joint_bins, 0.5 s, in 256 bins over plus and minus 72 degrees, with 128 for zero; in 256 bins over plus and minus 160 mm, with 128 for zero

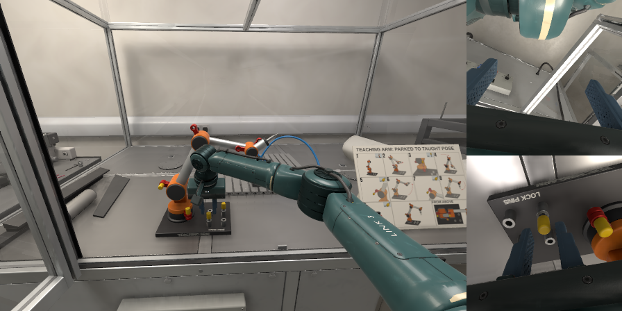R joints 90 23 -87 60 76 -85 58, 646 -190 85, 24 -9 -97, 36 93 1, 28. L joints 17 141 49 112 -15 114 -133, 152 209 418, 2 11 -99, 11 99 11, 110. Torso joints 342. Base. Head -24 19. Camera 114 -38 463, 86 -39 -32, -41 -91 0

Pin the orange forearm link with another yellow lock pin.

125 127 128 125 126 131 127 65 128 128 128 128 128 128 128 255 128 128 128 128 128 128
